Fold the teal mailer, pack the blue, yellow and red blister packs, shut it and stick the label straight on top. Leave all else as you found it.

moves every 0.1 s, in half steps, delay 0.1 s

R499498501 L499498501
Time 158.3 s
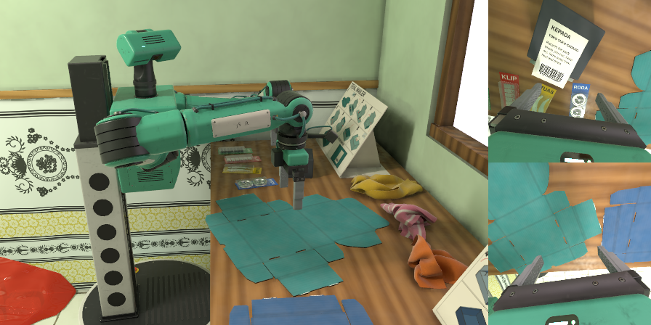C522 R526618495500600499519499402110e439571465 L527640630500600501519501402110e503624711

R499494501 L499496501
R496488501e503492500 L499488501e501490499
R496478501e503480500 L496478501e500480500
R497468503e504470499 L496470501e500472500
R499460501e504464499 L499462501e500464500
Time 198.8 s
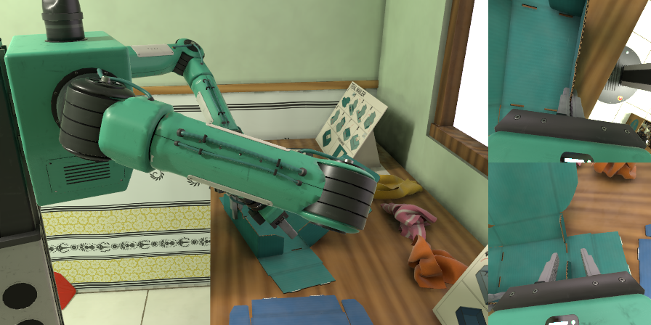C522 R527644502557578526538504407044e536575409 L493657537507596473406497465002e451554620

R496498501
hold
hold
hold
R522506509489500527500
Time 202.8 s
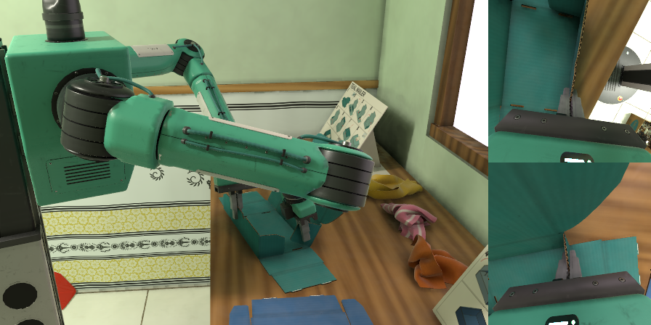C522 R539657510526596509535500406003e538572420 L493657537507596473406497465002e450554620

R486514491519498447500
R487516493519500447500
R490518495511500465500
R494518497
R499522499
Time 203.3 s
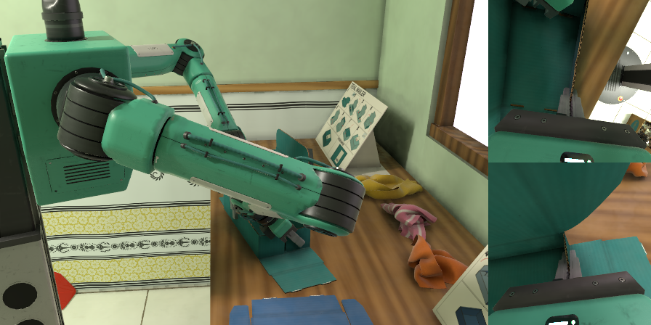C522 R536659509563574524535501406003e535582418 L493657537508596473406498465002e450554620

R499526499e501500510
R499530499e502498514
R499534499497500503507e501502513
hold
hold
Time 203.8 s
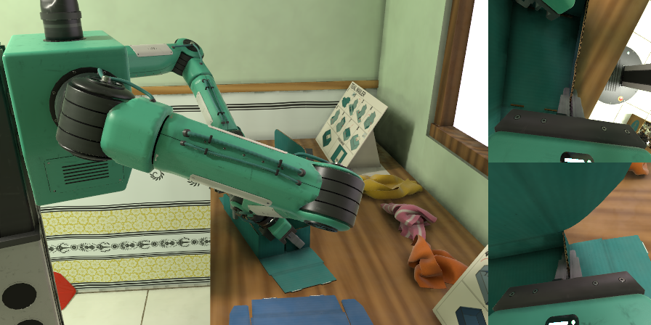C522 R536660509562575523535501406003e536581420 L493657537508596473406498465002e451554620

hold
hold
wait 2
R501518499499498499490 L494502497501500501511
R501512499 L494490500501500501519
L493452504500498500500e488464511
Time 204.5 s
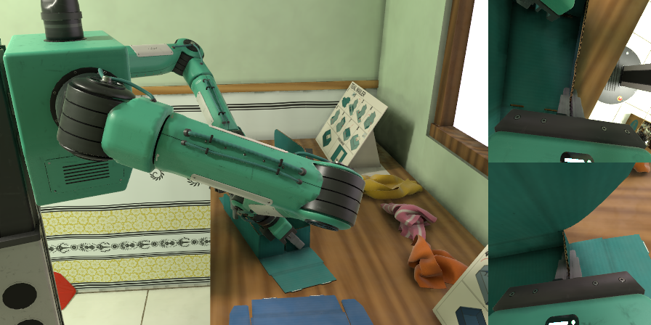C522 R536660509561576523535500406003e536580420 L493657537507596473406497465002e451554620

L488416511499492501495
L472428523494466505500
L458460534488438508494
L452484540484426509500e409512550
L451496541484424509497e405518542
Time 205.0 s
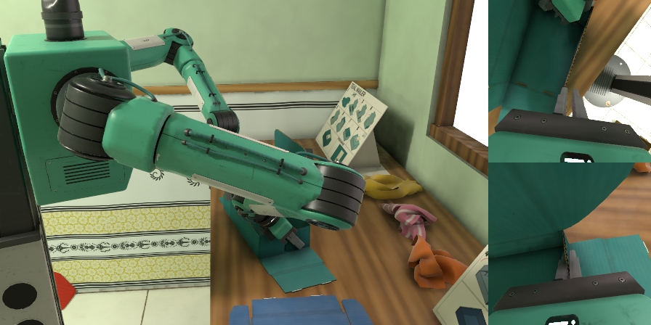C522 R536660509561576523535501406002e536580420 L488643542511595471418492443011e439547628

L451500541486422511500
L454502538484422509494
L459506536484422509500
L469514532484422509500
L487532521486426511500e457542504
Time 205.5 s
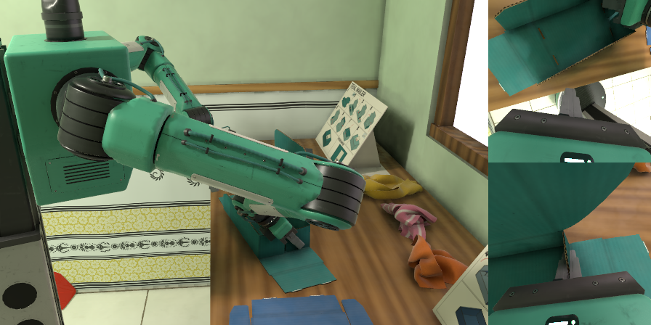C522 R536660509561576523535501406002e536580420 L475643552525592470478475406000e412554637

L502550511487432510500e490548495
L515558508491456505500e509544492
L524556511496480501500e517532492
L540534525499494501500
L557510537498498504500
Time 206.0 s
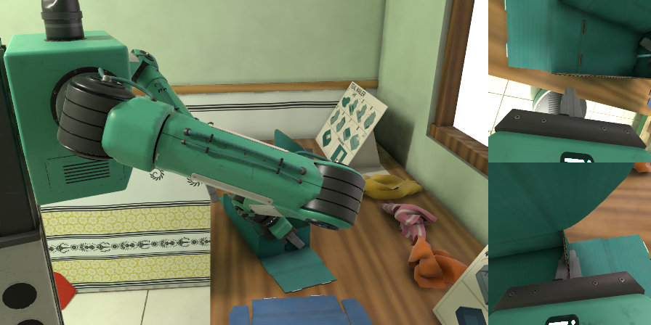C522 R536660509561576523535501406002e536580420 L477655557532591475526466409000e408565637

L573498525497500508500
L578498501497500511500
L573498472497500511500e588494474
L559498452495500510500e584500470
L537498437497500508500e573506470
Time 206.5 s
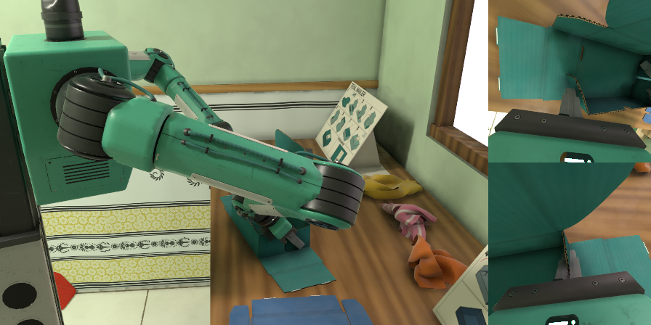C522 R536660509561576523535501406002e536580420 L495657559525593473529466410000e424563633

L515498431497500506500
L495498433
L482498446
L477500461
L480500475
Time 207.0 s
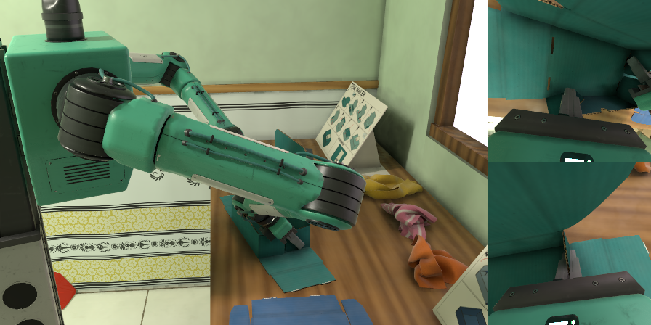C522 R536660509561576523535501406002e536580420 L498656543520594471531466411000e437566627

L488502487
L494500500
R503512494 L503498535
L512496577499500501500e461470526
L515496604489502497500e440470532
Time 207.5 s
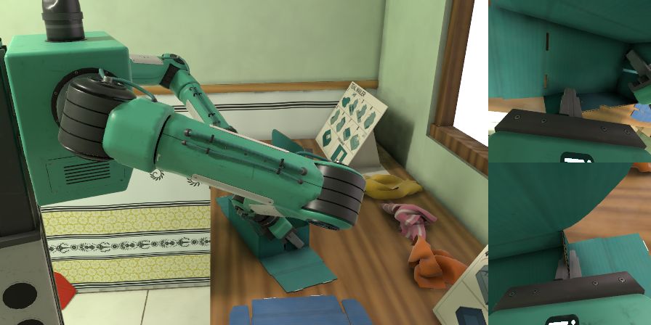C522 R536660510560576524536501407002e536580420 L496656543520594471531466411000e435566628

L515496609478502494500e420486534
L511498608466502491500e404518530
L511500602459502489500e398552520
L531502594464502490500e439564502
L561502582470502495500e499556487
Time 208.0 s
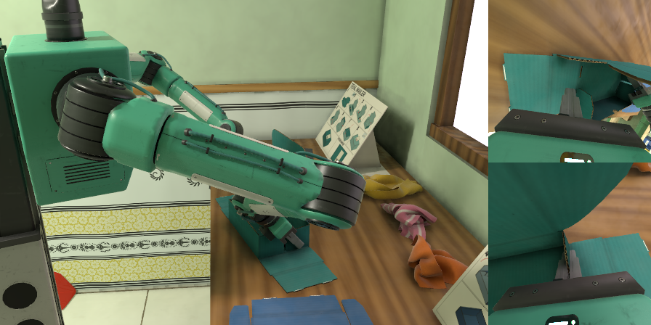C522 R536660510560576524536501407002e536580420 L500656571525583450527444422000e413567636

L589502565477502496500e550548475
L599504547482502498500e575546465
L581500495480500494500e563546465
L551498435479500487500e536548471
L499500429489502474500e480532494
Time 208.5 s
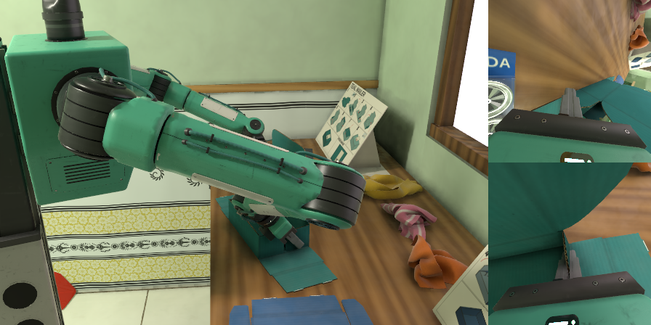C522 R536660510560576524536501407002e536580420 L521657586527568432524427436000e422580629

L448504456507500466500
L429506465524496464500
R503512494499502496500 L439506450536496466500
L465504448533494477500
L488500461522494491500e527452511
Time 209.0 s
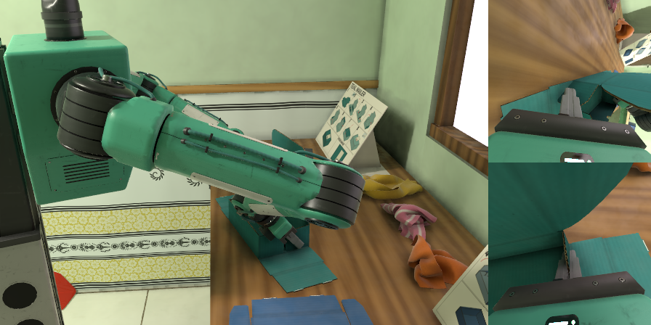C522 R536660510560576524536501407002e536580420 L512658572546564439503430429000e408581633

L498500472516494499500e548450504
L499500476516494499500e552450500
L495500474516496502500e541466497
L497500473516496502500e524496494
L498502474516494499500e502528493
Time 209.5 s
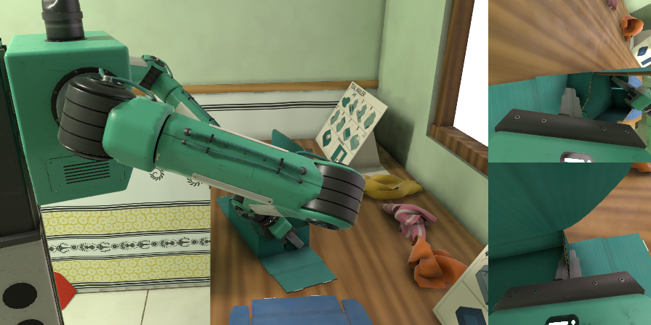C522 R536660510560576524536501407002e536580420 L510659564552572453504443418000e417568634

L504502472520490501500e498550489
L520506460528486507500e528562474
L537504449534482507500
L548504455530484505500
L548502469523488504500
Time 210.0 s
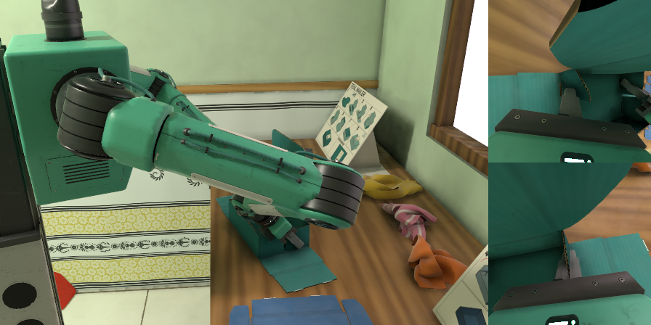C522 R536660510560576524536501407002e536580420 L513660555553581476515463408000e423581629

L542500483515492505500
L531498492510494502500
L516498499
L494496508500500500500
L458486531492504500500
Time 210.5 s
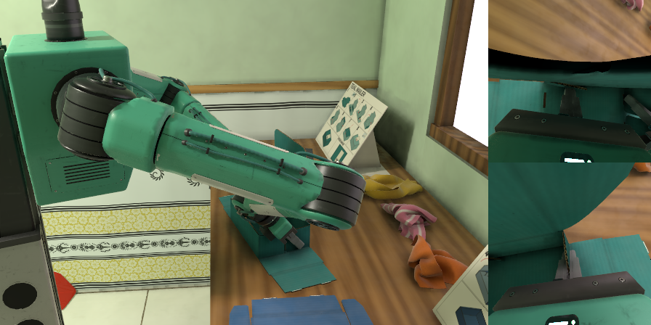C522 R536660509561576523535501406002e536580420 L522660550552585490522475406000e435585622

L426480556481508504500e415454555
L411482578474508513500e401432561
L414486589470508520500e406420552
L425490587468506525500e420434537
L437492584470504526500e422472522
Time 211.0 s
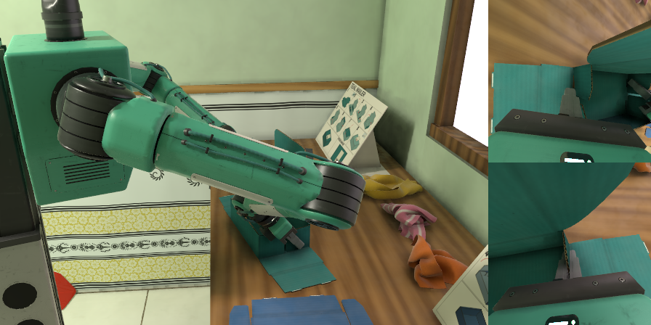C522 R536660509561576523535501406002e536580420 L505657567544586473520461410000e414572634

L435498589468504527500e419504510
L426504597465506530500e425512505
L437512582472504523500e452508501
L457528554
L479538528497502503500
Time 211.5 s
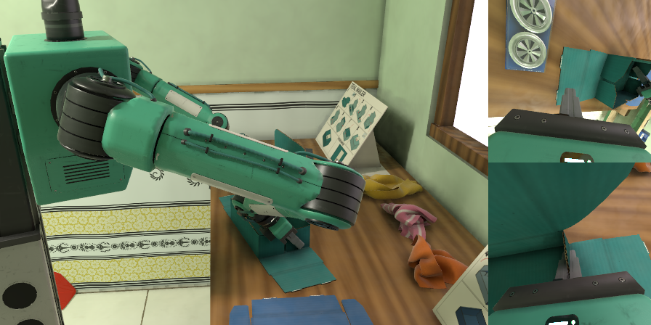C522 R536660509561576523535501406002e536580419 L488657591522582448529443423000e395569638

L490538512
L497528503
hold
hold
hold
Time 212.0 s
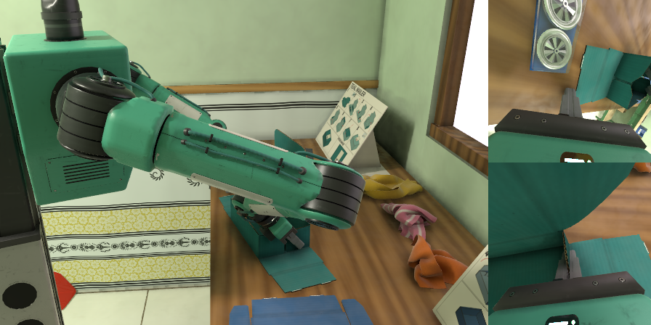C522 R536660509561576523535501406002e536580420 L485664595521582446529442424000e394572637

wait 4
R500508497501500499500 L503488497
R500504497504500499500 L504474496
R501502499508500500500e506484503 L503474494
R503502497514500500500e514458515
R501502499516500502500e518440527
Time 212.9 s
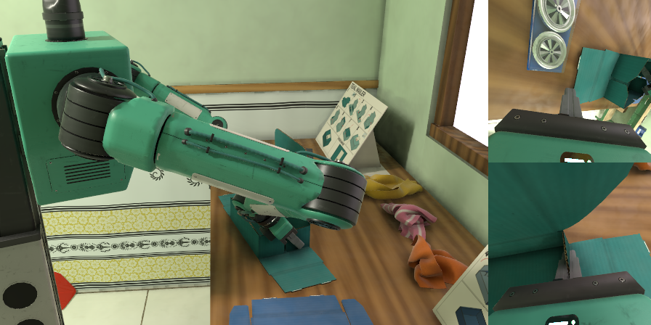C522 R536660509560576525535504406002e536579419 L485661594521582446529443423000e393571637

R503502497513500502500e516436537 L502498496
R504502496e509460530 L509502475
R504502496503502497500e502488514 L517504457
L515496458501500499500
L509488472503500494500
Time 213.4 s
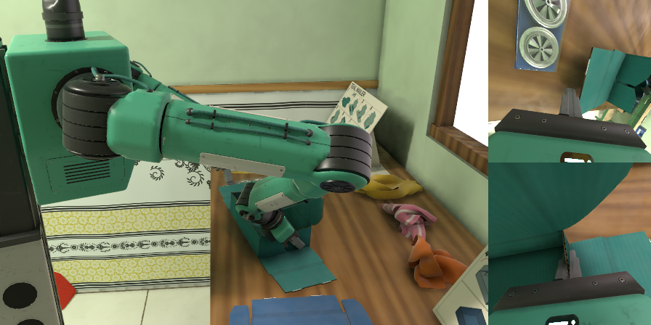C522 R536660509557576531535512407002e540566425 L487662590521582446529443423000e396572637

R499502501497500494500 L509480478502500493500
R497502506492498491500 L513472476500498494500
R496502507489498491500 L521462472502500493500
R498502504489500491500 L524450470503500492500
R499506501 L528442463505500490500e513480505
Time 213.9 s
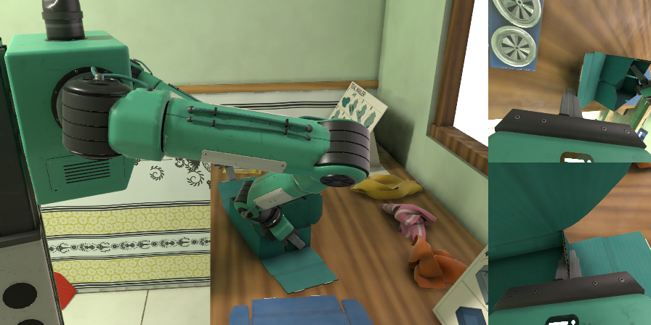C522 R536661509559577525535503406002e540565430 L490656584525582448526443422000e396570637

R500510500 L531442457505500487500e520480503
R501510499500498494500 L535448450505500487500
L540458446505500490500
L544470442502500493500
L540478440
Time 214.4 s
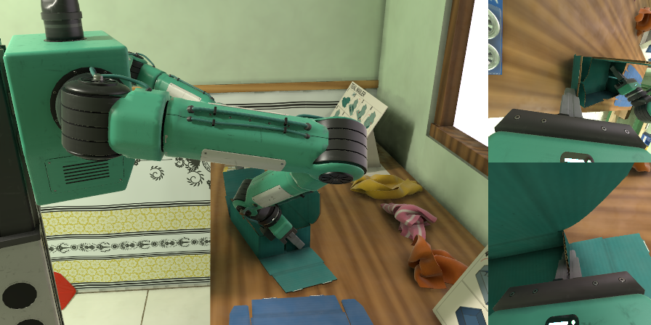C522 R536661509561576522534500406002e540565432 L498641574533581452521444420000e401566638

L533486447
L527490447
L518498452
hold
hold
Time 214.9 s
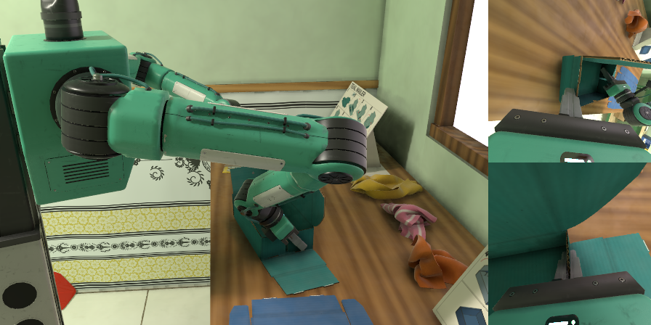C522 R538661507562576520531499405004e540565431 L504636565534581453521444420000e409566637

hold
hold
L496516501e497502500
L482522531
R490506512 L476524545
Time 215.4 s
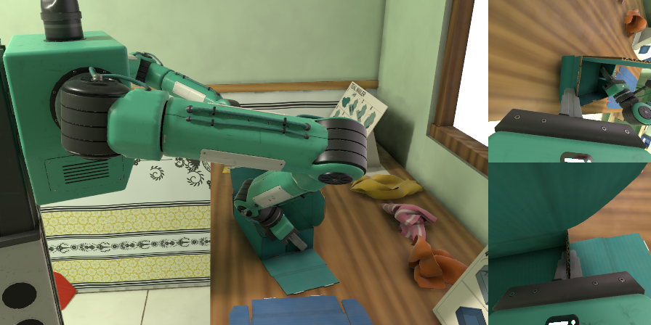C522 R538661508562576520531500405004e540565431 L503637565533581452521444420000e408565637

R493502507 L473522539
R497500500499496501500 L481516523
R501498499497498506500 L491504508
hold
R500500497499500501500
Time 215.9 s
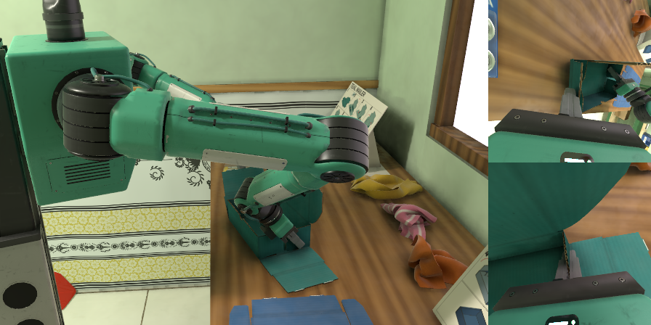C522 R536660510558578522535500406002e540564431 L499642574534580451520443420000e400566638

R500500497
hold
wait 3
L500500494
hold
hold
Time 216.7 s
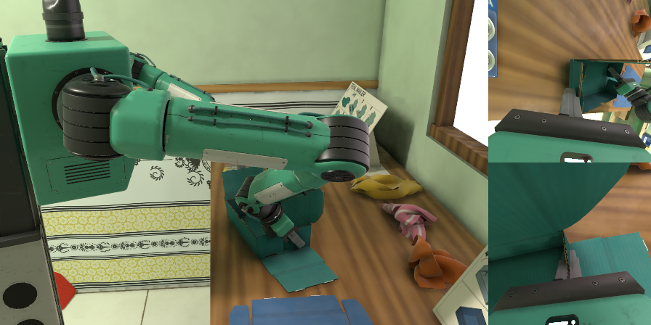C522 R536660510558579522535500406002e540564431 L499642573534580451520443420000e400566638

L500498497
hold
L500496494
L504490475500496500500
L508486456501492499500
L514484454
L520486460
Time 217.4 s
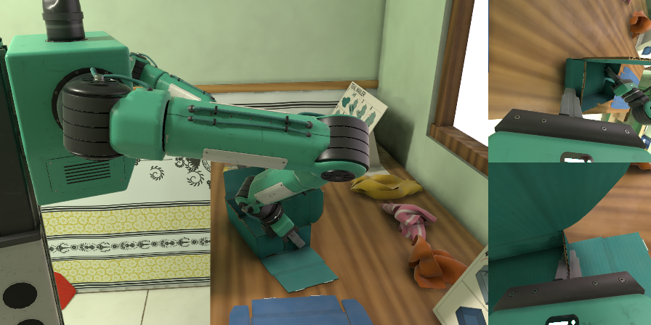C522 R536660510558579522535500406002e540564431 L500640569535581453522443421000e403566638

R499502499500500494500 L519488465e538496494
R499504499502500490500 L514490471e531494495
R499508499 L505492482e516502496
R499512499 L502496493
R499512499503500492500
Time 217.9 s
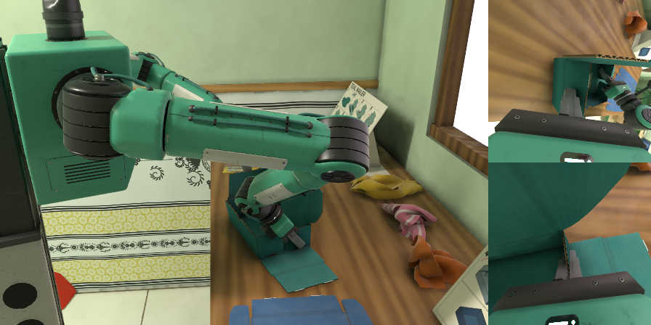C522 R536660509558578522535500406002e540564432 L504638561536581453523444420000e410566636

hold
R500512497502500493500
hold
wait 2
L468520492515522486500
L438540484529544470500
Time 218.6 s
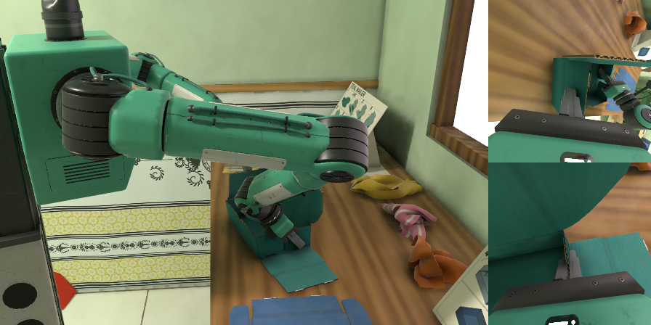C522 R536661509559578522535500406002e540564432 L503638561536581453520444419000e410566636

L426550479537556460500
L430548475538558459510
L446542474538558462507
L465532472535552464510e497514497
R499508496 L485522470525534477500
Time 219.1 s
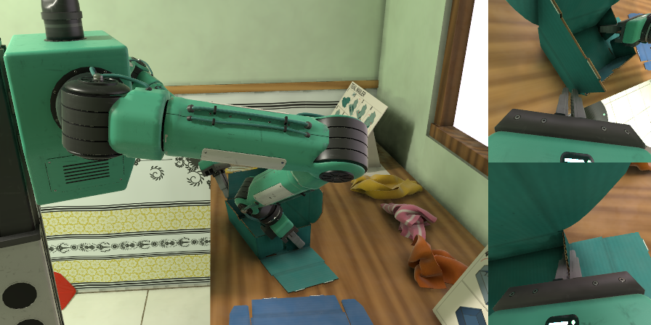C522 R536660510558578522535501406002e540564431 L486650556544580460459478411005e400570637

R502504496 L500516467512516489521
L514504474504506496500
L519500479500502500507
R496502501 L527498491
R491504503 L533498500
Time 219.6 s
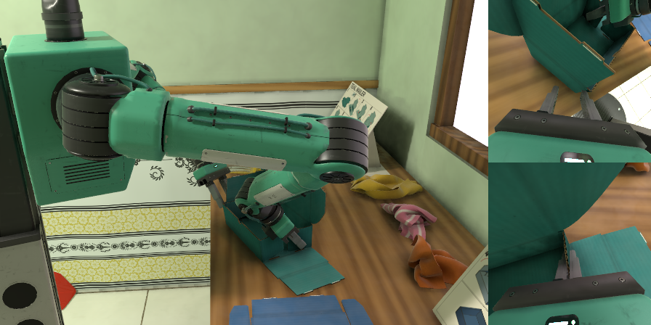C522 R537661509560578521533500406002e540564431 L486653550544581461447488416044e404573636

R489506505 L530498499
R486510508503492494500 L521498496
L506498492500494497497
R486512508 L495498491500494497486
L493498501
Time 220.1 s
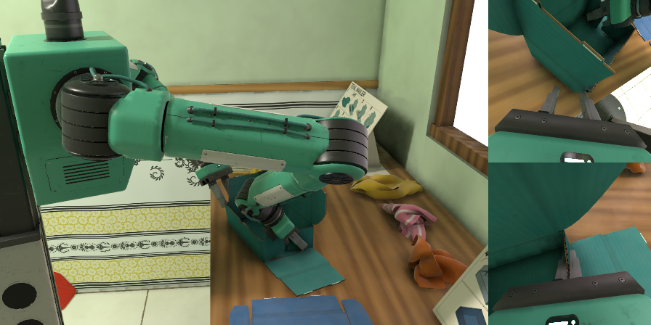C522 R538661508561577520532500405003e540565431 L487653550544581460446488417032e406573636

L497498514499494499479
L501494521496492501500
L508490523493486507490
L518478525481470521500
L530464524468452533500
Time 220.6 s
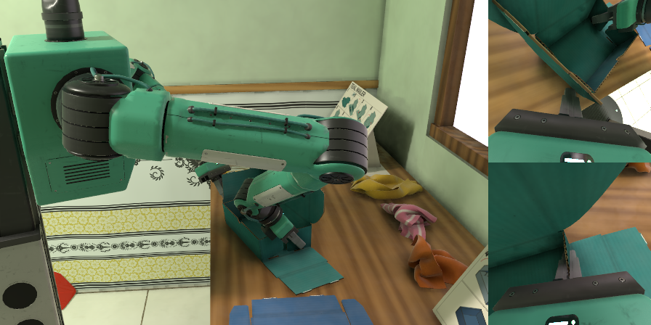C522 R537661509560577522534500406002e540565432 L487652554544581461454483413000e402572637

L546454523463442540500e524476502
L560448520463442540500e535478500
L566450518464446537500e543482496
L563458515466452534500e537492495
L541474508480470522500e526502495
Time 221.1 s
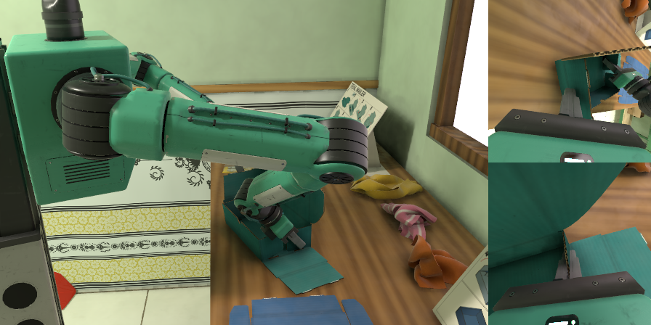C522 R537661509560577522534500406002e540565432 L501640560536581454512447416000e408566637

Le510500499
hold
hold
hold
hold
R496510498502498496507 L483488511503490500500
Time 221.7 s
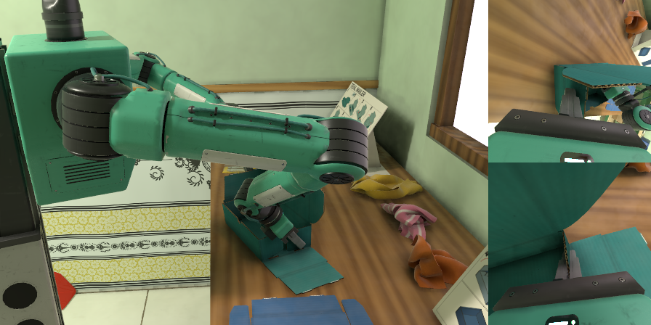C522 R537661509560577522534500406002e540565432 L505638561535581453523444421000e411566636

L465474524507482504500
L452456531514486512500
L451446527519492518500
L462448500523496522500
L476460465526496525500
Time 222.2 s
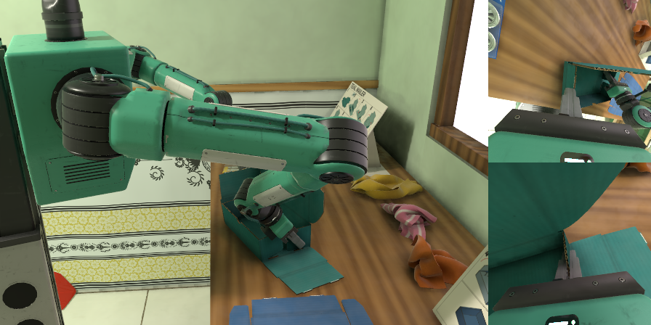C522 R537661510560577522535500406003e540565432 L496630568533587464534453419000e403560639

L492492428528496526500e618484477
L503528407526498525500e648498459
L505564421522498520500
L503584451518498516500
L498580477511500509500
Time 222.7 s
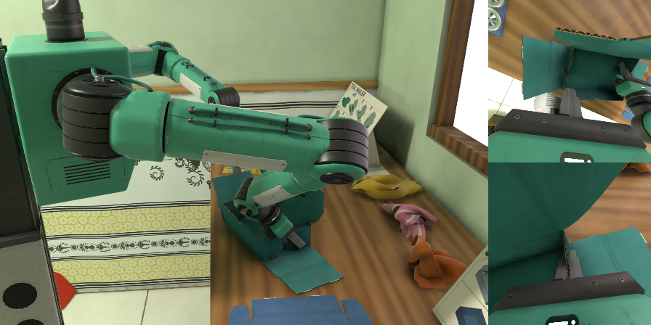C522 R537661510560577522534500406003e540565432 L493632552514598487544482412000e430558631

L497562491
R499506499 L499540499
R500502497 L499524499
L504514502
R500502497 L508510503
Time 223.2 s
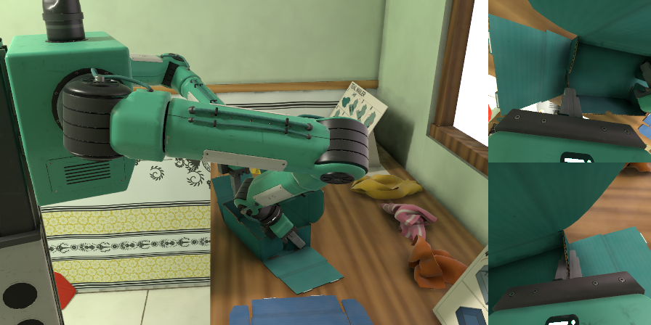C522 R537661510560577522535500406003e540565432 L493647549510599491545488411000e437566627

L511512506
R501502499502500493500 L511512506e507498496
R501502499503500489500 L510512505
R501502499505500487500 L506510503
R501504499505500487507 L503508503
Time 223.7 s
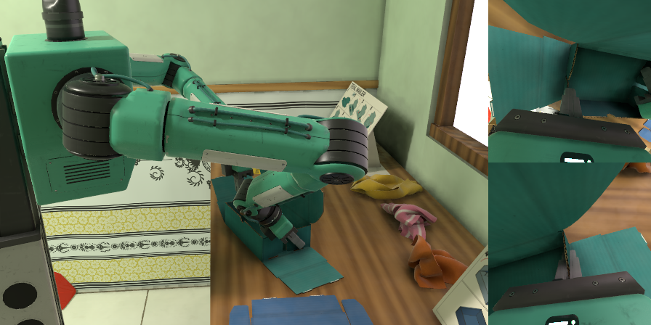C522 R537661510561576523535501406003e540565432 L496649550510599491545487411000e438566626

R503506500503498486500
R501508499
hold
hold
R503508500503500489500e499500520
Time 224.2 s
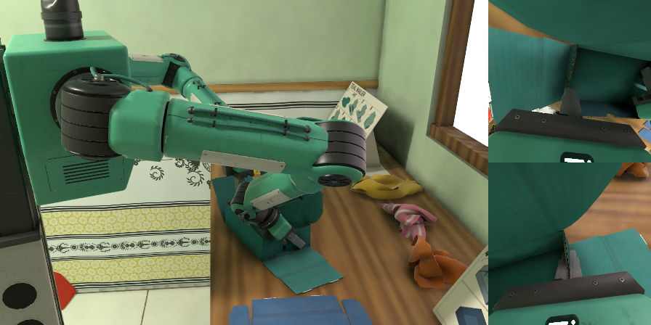C522 R537660510564573524535500406003e540566432 L496649550510599491545487411000e438566626

R503506500505500487500e499488537
R504506502505498485500e497482549
R504506502505498485500e497482547 L501500504
R506506500 L498470510499498499500
L492434521496500496500
